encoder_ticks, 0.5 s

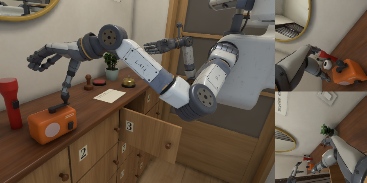R joints 24 14 2 142 -128 84 -75, 410 -41 1152, 20 98 3, 91 -18 -36, 96, tips 15 -12 123, 21 106 124, 4 106 125, -13 107 122, -28 104 102. L joints 12 67 26 89 58 -61 -22, 478 554 1081, 39 39 -84, -92 9 -38, 96, tips 15 12 123, 21 -106 124, 4 -106 125, -13 -107 122, -28 -104 102. Torso joints 558. Camera 63 857 1245, 40 -84 -37, -89 -45 8
2324,2203,2073,3660,594,3006,1199,96,15,-12,123,21,106,124,4,106,125,-13,107,122,-28,104,102,2184,2815,2343,3066,2708,1349,1799,96,15,12,123,21,-106,124,4,-106,125,-13,-107,122,-28,-104,102,558

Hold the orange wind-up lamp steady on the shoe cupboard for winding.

2324,2203,2073,3660,595,3006,1199,96,15,-12,123,21,106,124,4,106,125,-13,107,122,-28,104,102,2325,2835,2269,2759,2997,1264,1540,96,15,12,123,21,-106,124,4,-106,125,-13,-107,122,-28,-104,102,558
